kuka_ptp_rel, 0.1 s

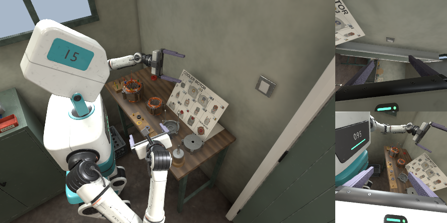R joints 44 45 -8 131 -64 88 -24, 307 -86 1170, -2 86 -51, 99 10 12, 128. L joints 33 69 -17 114 -65 24 75, 560 220 1243, 71 -70 4, 17 23 96, 128. Torso joints 382. Camera 243 -632 1891, 19 65 -73, 96 -28 0

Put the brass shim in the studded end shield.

R: PTP_REL {A1 -0.08, A2 0.05, A3 0.12, A4 0.07, A5 0.06, A6 -0.01, A7 0.00}
L: PTP_REL {A1 4.31, A2 1.06, A3 -3.04, A4 0.13, A5 -3.06, A6 3.98, A7 -3.31}
